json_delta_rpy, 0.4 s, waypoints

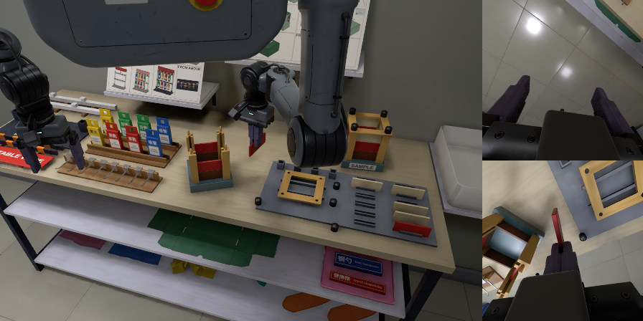R 299 -186 971, 0 -1 -100, -64 -77 1, 5. L 150 320 1050, 0 0 -100, 0 -100 0, 94. Base. Camera -544 -45 1555, 79 -9 -61, -12 -99 -1

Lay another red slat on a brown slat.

{"right": {"position": {"x": 33.7, "y": 114.9, "z": 36.1}, "rotation": {"roll": 0.7, "pitch": -0.1, "yaw": 25.3}, "grip": 0.00}, "left": {"position": {"x": 0.0, "y": 0.1, "z": -0.1}}, "base": {"forward": 0.0, "left": 0.1, "turn_left": 0.0}}
